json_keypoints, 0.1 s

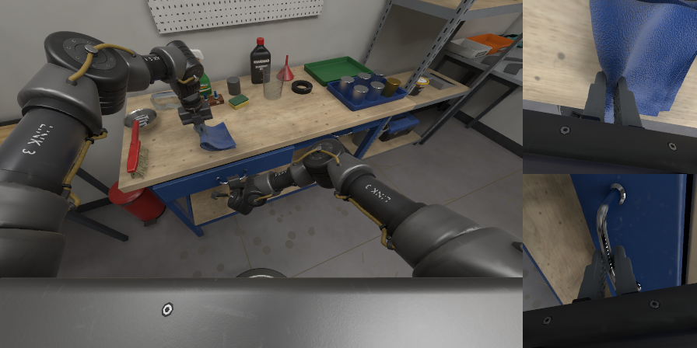R 556 129 796, 78 29 -56, 53 19 83, 12. L 681 241 970, 0 -1 -100, 36 -93 1, 11. Base. Head 0 54. Camera 124 -1 1460, 58 0 -81, 0 -100 0
{"right": {"points": [462.9, 94.3, 863.5, 547.7, 126.3, 783.3, 564.4, 132.3, 809.6]}, "left": {"points": [680.7, 242.1, 1089.8, 686.4, 227.2, 969.8, 675.5, 255.8, 969.7]}, "base": [0.0, 0.0, 0.000], "head": [-0.001, 0.951]}

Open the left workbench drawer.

{"right": {"points": [418.3, 78.4, 863.7, 506.0, 111.5, 788.0, 516.4, 115.6, 804.6]}, "left": {"points": [672.3, 235.1, 1126.7, 676.8, 222.4, 1006.7, 667.6, 246.3, 1006.6]}, "base": [0.1, 0.0, 0.000], "head": [0.002, 0.951]}
